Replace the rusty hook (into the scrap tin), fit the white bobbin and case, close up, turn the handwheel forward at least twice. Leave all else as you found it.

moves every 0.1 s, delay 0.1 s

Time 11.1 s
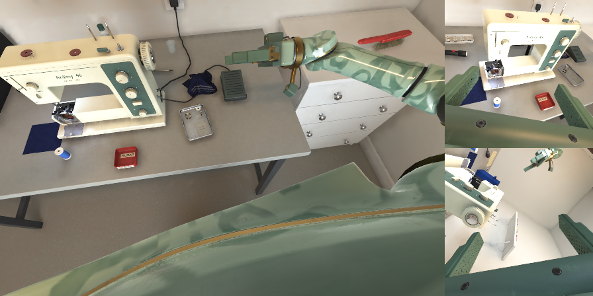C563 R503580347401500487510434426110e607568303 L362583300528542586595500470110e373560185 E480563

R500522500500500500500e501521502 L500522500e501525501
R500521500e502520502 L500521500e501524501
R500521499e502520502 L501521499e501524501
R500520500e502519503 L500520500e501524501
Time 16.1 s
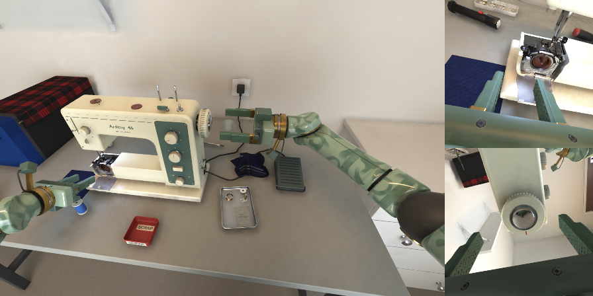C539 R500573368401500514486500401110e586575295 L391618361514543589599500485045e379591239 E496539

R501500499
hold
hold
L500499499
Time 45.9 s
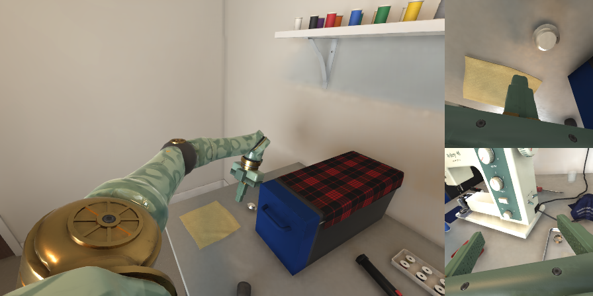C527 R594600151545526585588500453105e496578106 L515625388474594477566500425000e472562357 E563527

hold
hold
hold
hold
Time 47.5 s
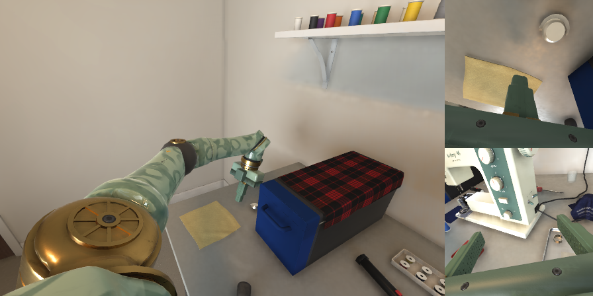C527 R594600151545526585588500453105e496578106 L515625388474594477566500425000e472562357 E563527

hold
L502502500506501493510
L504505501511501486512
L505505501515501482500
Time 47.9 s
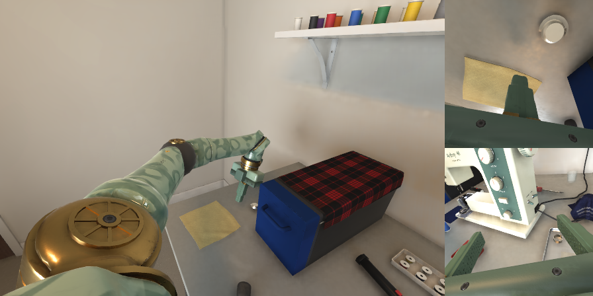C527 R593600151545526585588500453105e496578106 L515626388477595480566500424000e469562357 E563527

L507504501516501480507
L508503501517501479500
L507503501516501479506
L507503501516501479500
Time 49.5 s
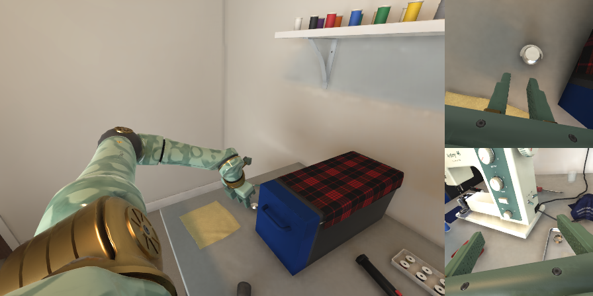C527 R594600151545526585588500453105e496578106 L520630389529593522563498422025e441553353 E563527

Le497516497
Le495520495
Le495528493
Le496533491
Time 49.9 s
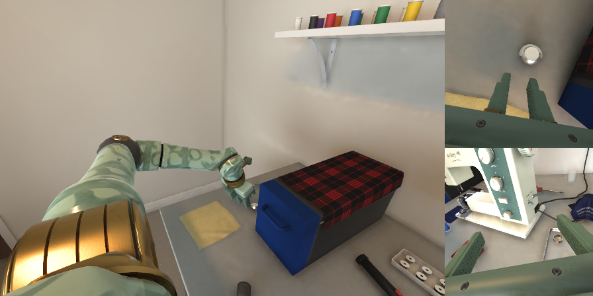C527 R594600151545526585588500453105e496578106 L520629389529593521562498422025e439559352 E563527

Le498537489
Le501538487
Le504538486
Le507537486
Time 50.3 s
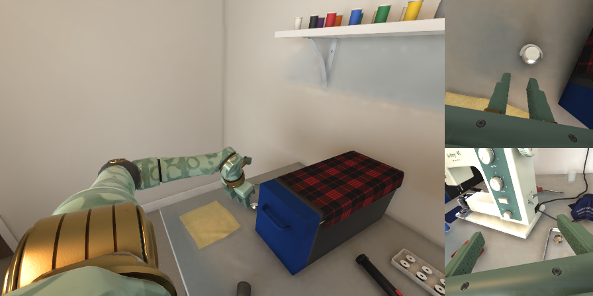C527 R593600151545526585588500453105e496578106 L520629389529593521562498422025e438573347 E563527

hold
Le503510496
hold
hold
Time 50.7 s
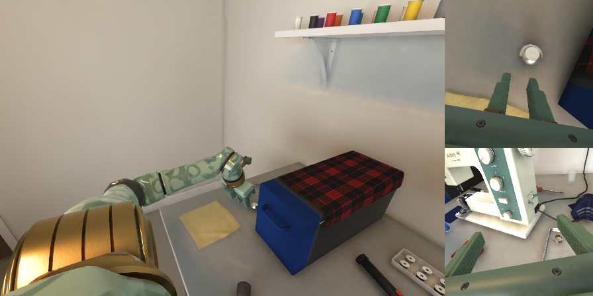C527 R593600151545526585588500453105e496578106 L520629389529593521562498422025e440583344 E563527

hold
L502501500506500493506e489505491
L505502500512501485513
L506502499515502480500
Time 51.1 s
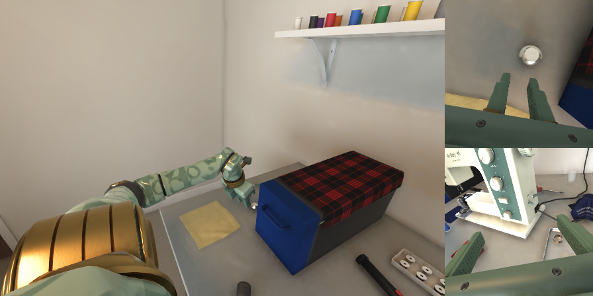C527 R593600151545526585588500453105e496578106 L521629389532592524562499422031e439584342 E563527

L507501499516501479506
L506500500517501479500
L506500500517501479506
L505500499516501481500
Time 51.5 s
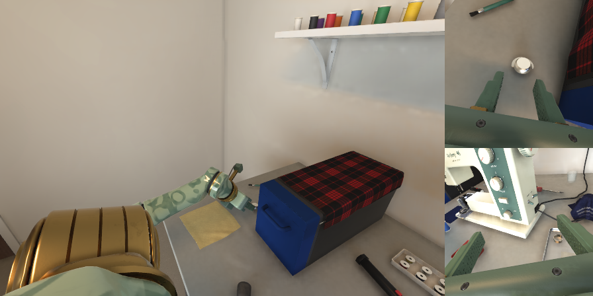C527 R594600151545526585588500453105e496578106 L523630389557571541560498420044e432598326 E563527

L504499498514501483500
L502499499509501489500
hold
L501499500501500499500
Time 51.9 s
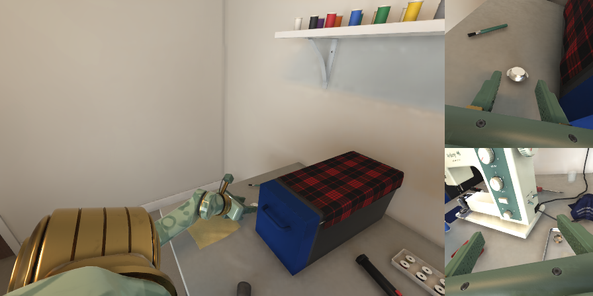C527 R594600151545526585588500453105e496578106 L525630389571548551559500419050e432608312 E563527

hold
hold
L500500500
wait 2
L500500500
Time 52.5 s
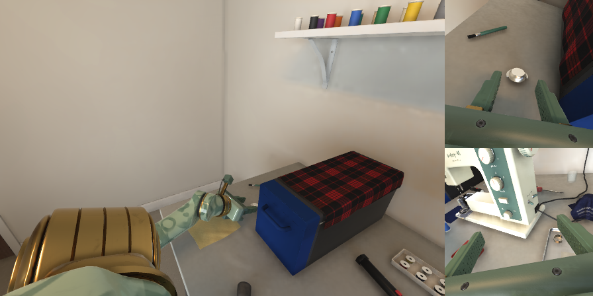C527 R594600151545526585588500453105e496578106 L525630389571547552559500419050e432608312 E563527

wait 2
L504504503
L509508506500499500500
L511511508
L511510508500498500500
L509508507
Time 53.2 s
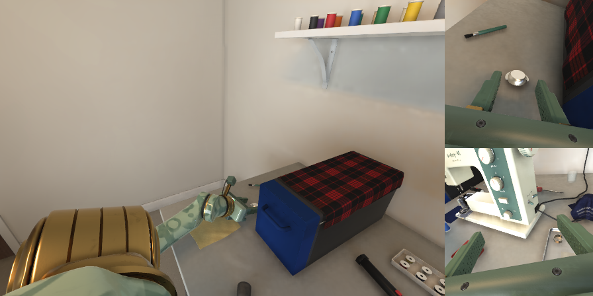C527 R594600151545526585588500453105e496578106 L528633391571547552560500420050e435610313 E563527

L507505505
L505504504
L504503504
L503503503
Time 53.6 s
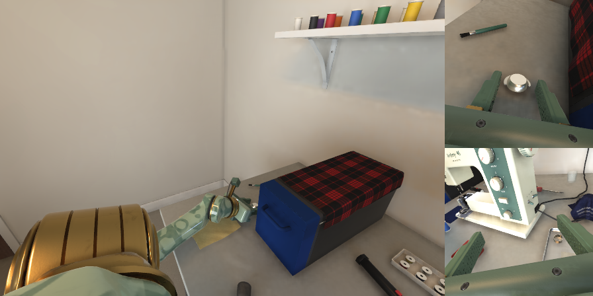C527 R594600151545526585588500453105e496578106 L532635393570547553560500420050e440611314 E563527

hold
L501500500
L500500500
hold
hold
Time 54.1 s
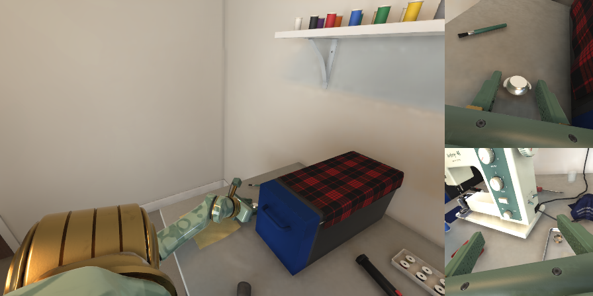C527 R594600151545526585588500453105e496578106 L533636394570547553561500420050e441611315 E563527

hold
L501500501500500500496
hold
L500499500500500500496
L500499500500500500496
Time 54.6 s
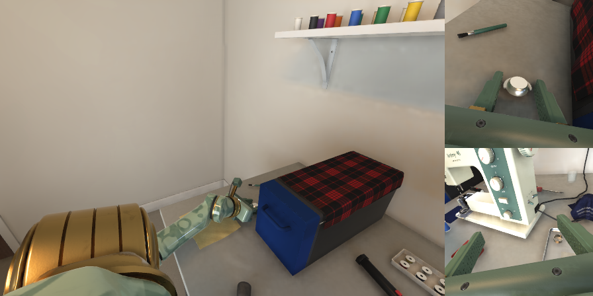C527 R594600151545526585588500453105e496578106 L533636394570547553561500420044e441611315 E563527

L500500500500500500496
L500500500500500500496
L499500500500500500496
hold
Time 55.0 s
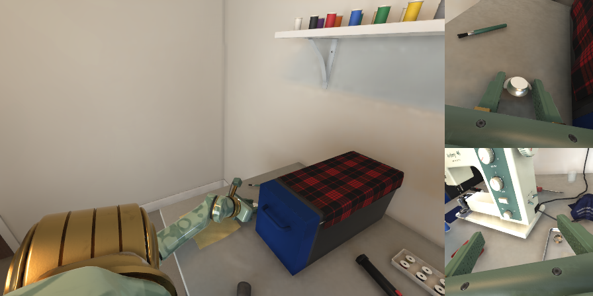C527 R594600151545526585588500453105e496578106 L533636394570547553561500420039e441611315 E563527

L500498500500500500496
L499491500
L497482501e492493507
L493476504500500500496e489489510
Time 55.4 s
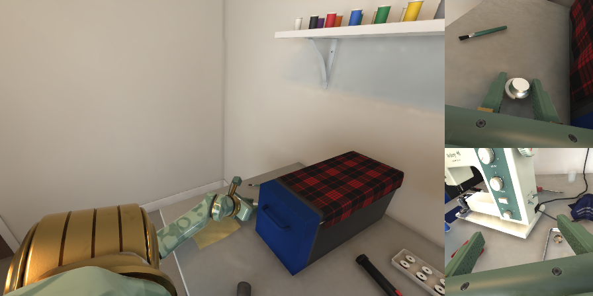C527 R594600151545526585588500453105e496578106 L532634394570547553561500420035e441611315 E563527

L491475505
L493484504
hold
L500499500
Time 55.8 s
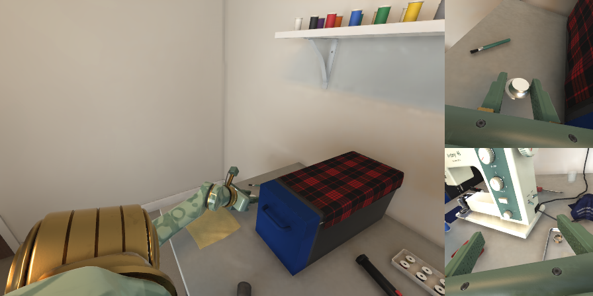C527 R594600151545526585588500453105e496578106 L530626396570547553561500420034e437607319 E563527

hold
L499499500499500499500
L496498500491498495500
L493495500482496491500
L491493499475494489500
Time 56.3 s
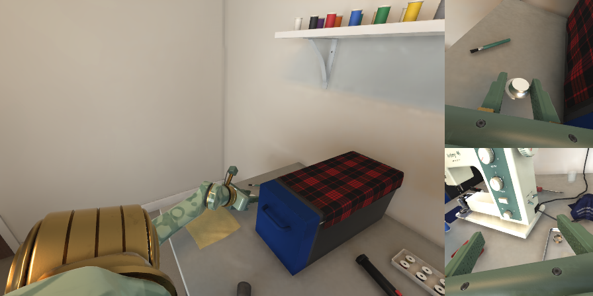C527 R594600151545526585588500453105e496578106 L529626396571548552561494421034e437607319 E563527

L490493499472493489500
L491494499471492489500
L492495500471491489500
L492496500471491491500
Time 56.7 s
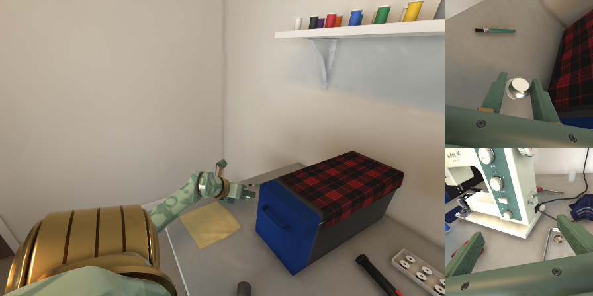C527 R594600151545526585588500453105e496578106 L525624396575554539564456437034e436605321 E563527

L492496499470491492500
L493497498470491493500
L493499499470490494500
L494500499470490496500
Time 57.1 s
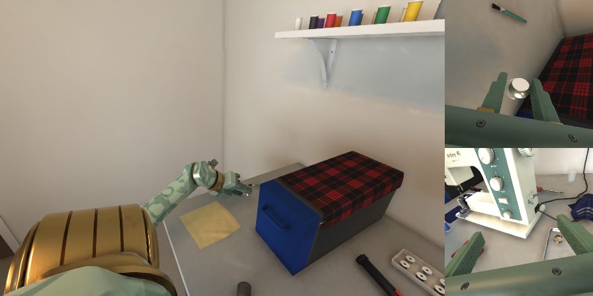C527 R594600151545526585588500453105e496578106 L522622395577558525564428471034e437603325 E563527

L495500499470489497500e507496510
L495501498470489498500
L496501498470489498500
L496502498470489499500
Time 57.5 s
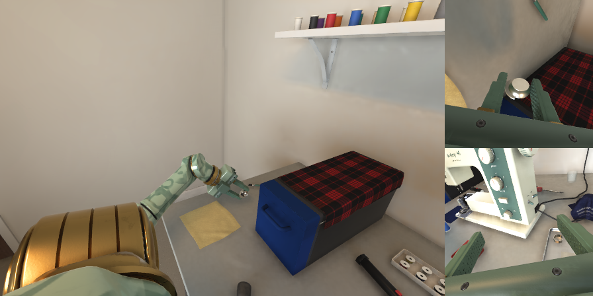C527 R593600151545526585588500453105e496578106 L520622395577562510561422514034e439601329 E563527

L497503499470489501500
L498505498470489503500
L498505498471488504500
L498506498471488504500
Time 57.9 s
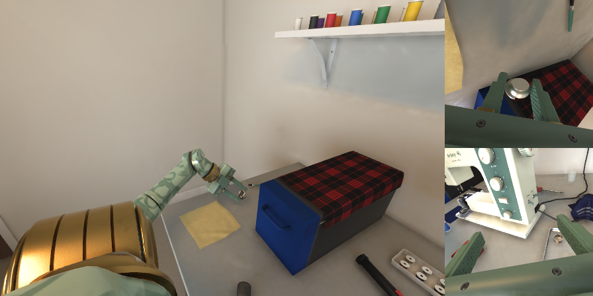C527 R593600151545526585588500453105e496578106 L519624394576564495556438555034e442597334 E563527

L499506498471489505500
L500508498471489507500
L500509498472488508500e516493511
L500511498477490507500e516496508
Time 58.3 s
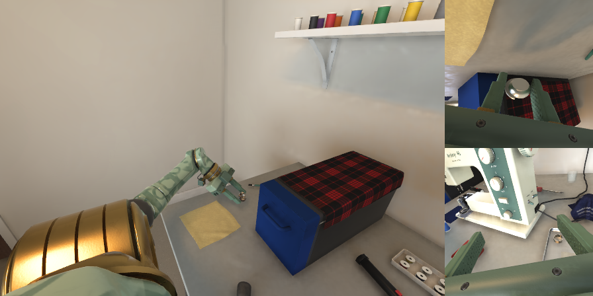C527 R594600151545526585588500453105e496578106 L518627393573565480548472583034e446593339 E563527

L500514498482493506500
L500516499489496504500
L500516500
L500511500
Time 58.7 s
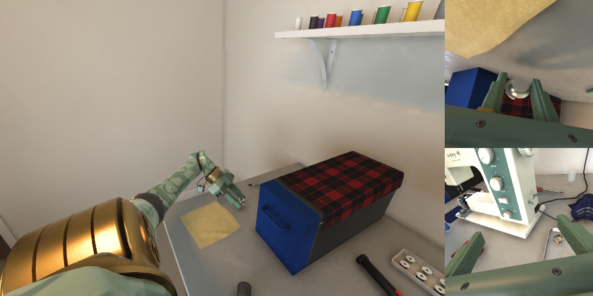C527 R594600151545526585588500453105e496578106 L519632393570564470539500592034e452592342 E563527

hold
hold
hold
hold
L500502500
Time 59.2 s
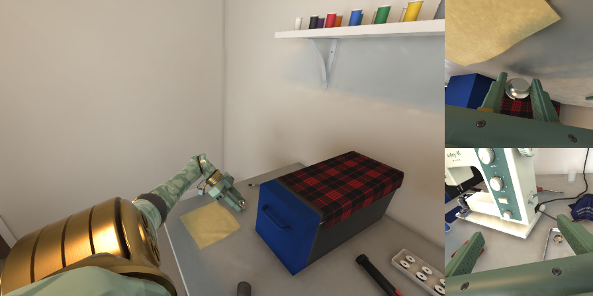C527 R594600151545526585588500453105e496578106 L519635393570564470539500592034e453592342 E563527

L500504500
L500505500
L499504499500500500518
hold
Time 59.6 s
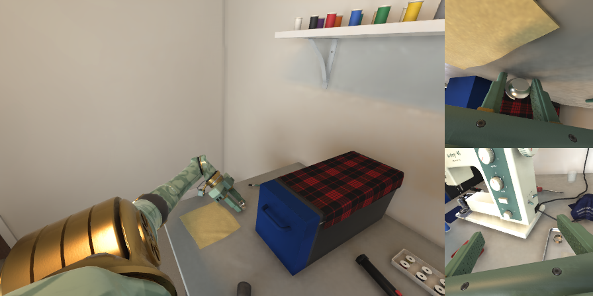C527 R594600151545526585588500453105e496578106 L519637393570564470539500592035e454592342 E563527

L500501500
hold
hold
hold
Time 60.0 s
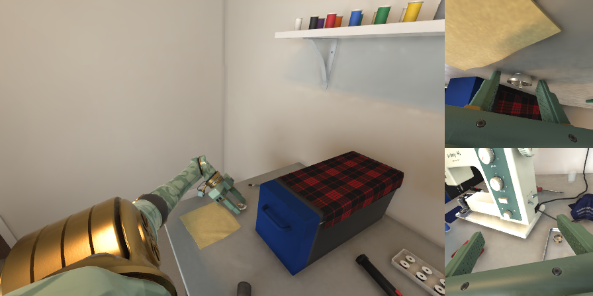C527 R594600151545526585588500453105e496578106 L519637393570564470539500592052e454592342 E563527

L500499500
L500490500
L500479500501500502496
L499476500505503509500
L498481500508506516500
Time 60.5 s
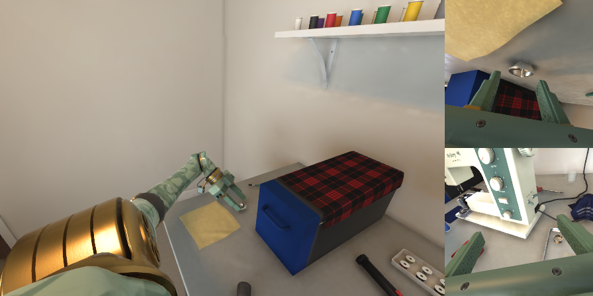C527 R594600151545526585588500453105e496578106 L519632392569566471539500592048e452592342 E563527

L498486501511507521496
L498489502512508523500
L497490502511508522496e506480513
L497490502509507519500e508482511
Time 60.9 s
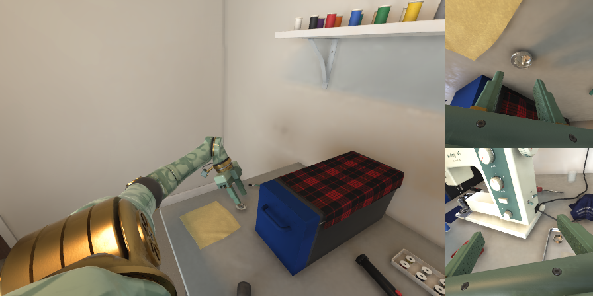C527 R594600151545526585588500453105e496578106 L518626393542588477549499587040e450583347 E563527

L499494501506504511496
hold
L499500499500500501496
hold
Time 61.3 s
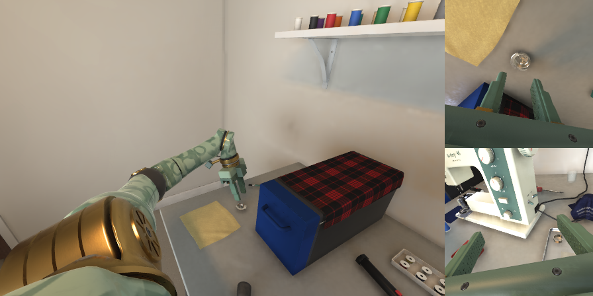C527 R594600151545526585588500453105e496578106 L517624393529594482553500585032e453578350 E563527

L500499500500500500496
hold
L500500500500500499496
hold
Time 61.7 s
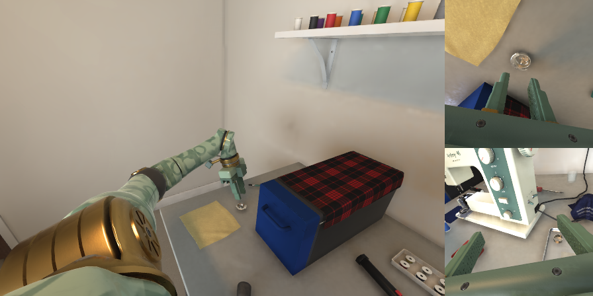C527 R594600151545526585588500453105e496578106 L517624393529594482553500585024e453578350 E563527

L500500500500500500496
hold
L500499500500500500496
hold
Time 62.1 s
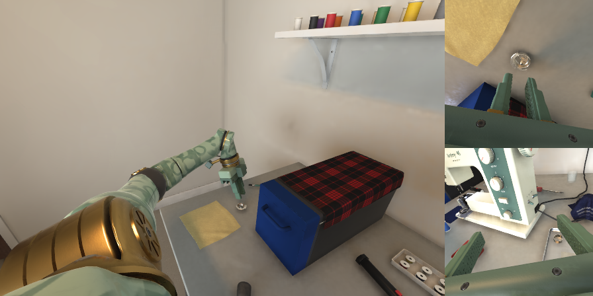C527 R594600151545526585588500453105e496578106 L517624393529594482553500585016e453578350 E563527

L500500500500500500496
hold
L500503499500499500497
L502509498500496500500
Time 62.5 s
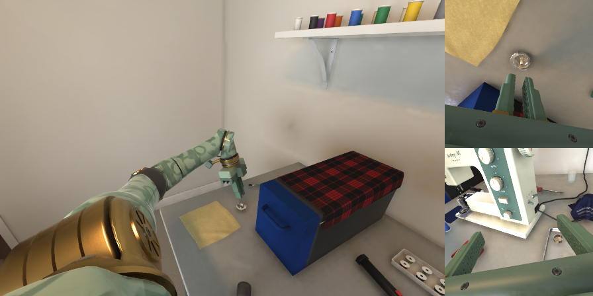C527 R594600151545526585588500453105e496578106 L517624393529594482553500585008e453578350 E563527

L504514498500493500500
L504516498499492500500
L503515499500494499500
L501511500500497499500
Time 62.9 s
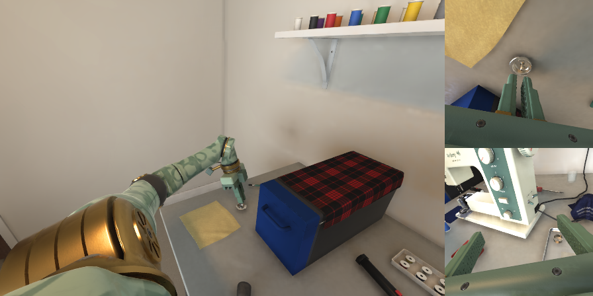C527 R594600151545526585588500453105e496578106 L519630393531594484545501589008e453582348 E563527

L500509500500499500500
L500508500
L500508500
L500506500
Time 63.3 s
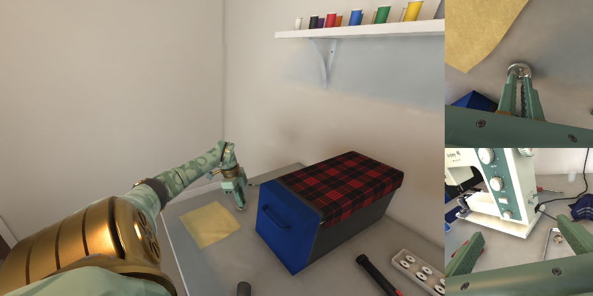C527 R594600151545526585588500453105e496578106 L519634393531594484544500590008e454584347 E563527

L500504499
hold
hold
L500502500
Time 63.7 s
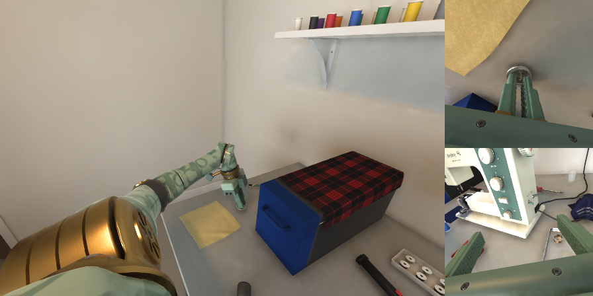C527 R594600151545526585588500453105e496578106 L519635393531594485544500590008e454585347 E563527

hold
L500503500
L500503500500500500491
hold
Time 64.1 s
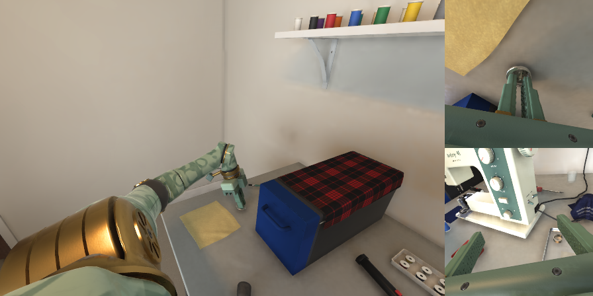C527 R594600151545526585588500453105e496578106 L519635393531594484544500590007e454585347 E563527

hold
hold
L501500500
L501492500
L500482500
